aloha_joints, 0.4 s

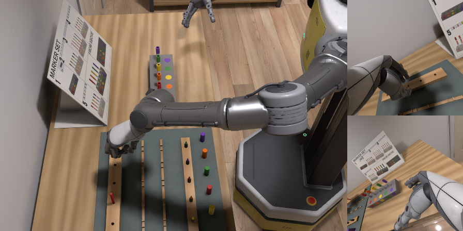R joints 30 81 -40 117 -87 28 -103, 526 -186 139, -2 90 -43, 91 -16 -38, 104, tips 9 -10 133, 25 112 135, 6 113 135, -11 113 131. L joints 104 80 -121 81 -90 40 -133, 693 474 147, 0 -1 -100, -94 -35 1, 22, tips 15 -32 134, 25 -70 135, 7 -70 136, -11 -43 71. Torso joints 660. Base. Camera 460 1104 1145, 8 -62 -78, -99 -13 0
[1.822, 1.394, -2.109, 1.420, -1.577, 0.696, -2.324, 0.21, 0.015, -0.032, 0.134, 0.025, -0.070, 0.135, 0.007, -0.070, 0.136, -0.011, -0.043, 0.071, 0.522, 1.411, -0.693, 2.050, -1.515, 0.495, -1.806, 1.00, 0.009, -0.010, 0.133, 0.025, 0.112, 0.135, 0.006, 0.113, 0.135, -0.011, 0.113, 0.131, 0.660, 0.000, 0.000, 0.000]

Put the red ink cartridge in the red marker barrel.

[1.716, 1.396, -2.107, 1.170, -1.420, 0.670, -2.483, 0.22, 0.015, -0.032, 0.134, 0.025, -0.070, 0.135, 0.007, -0.070, 0.135, -0.011, -0.043, 0.071, 0.523, 1.412, -0.692, 2.051, -1.515, 0.495, -1.805, 1.00, 0.009, -0.010, 0.133, 0.025, 0.112, 0.135, 0.007, 0.113, 0.135, -0.011, 0.113, 0.131, 0.660, 0.000, 0.000, 0.000]
